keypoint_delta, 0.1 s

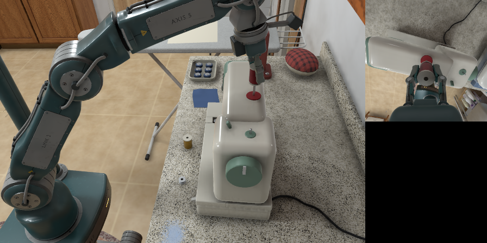R 139 392 596, 20 98 4, 17 1 -99, 28. Camera 736, -5 66 75, 100 8 0

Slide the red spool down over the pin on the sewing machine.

R500506500502500490498499509
